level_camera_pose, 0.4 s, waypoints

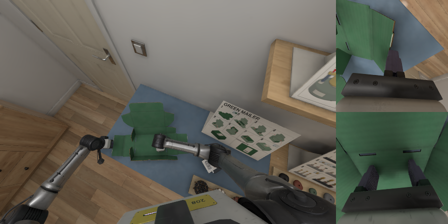R -53 837 76, 0 100 0, 14 0 -99, 70. L -389 794 67, 17 99 0, -99 17 -3, 0. Base. Head -12 69. Camera 851, 0 93 36, 100 0 0
R487709269500600500514500401070 L403698267517599500401517497000 B500500500 E500500

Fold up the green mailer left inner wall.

R488713268500600500514500401070 L398706266526596501404526497000
